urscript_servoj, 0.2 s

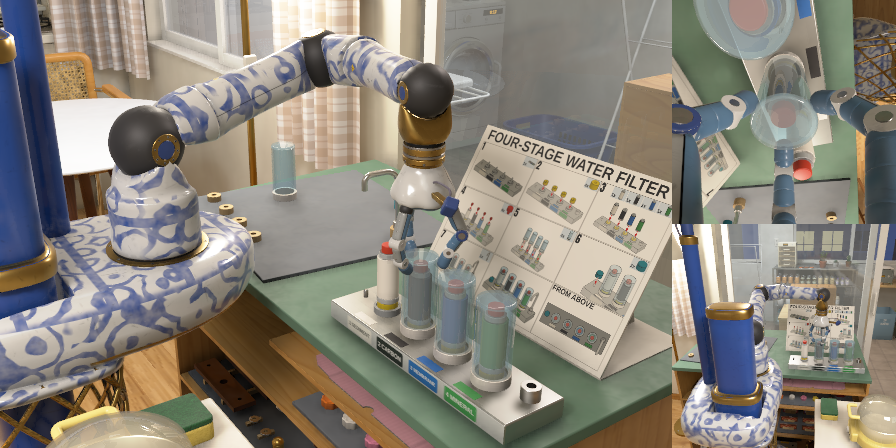R joints -11 76 -96 112 75 91 123, 352 -298 160, 1 1 -100, -70 72 0, 48, tips 0 -32 146, 28 16 146, -28 16 147. Torso joints 535. Base. Camera -338 -1121 659, 51 77 -38, 83 -55 -1
servoj([-0.1843, 1.3235, -1.6771, 1.9625, 1.3088, 1.5799, 2.1478])
rq_move(168)
set_thumb([0.000, -0.032, 0.146])
set_index([0.028, 0.016, 0.146])
set_middle([-0.028, 0.016, 0.147])
set_torso([0.535])
set_base([0.000, 0.000, 0.0000])

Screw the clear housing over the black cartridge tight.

servoj([-0.1835, 1.3220, -1.6763, 1.9666, 1.3090, 1.5770, 2.1397])
rq_move(166)
set_index([0.029, 0.017, 0.146])
set_middle([-0.029, 0.017, 0.147])
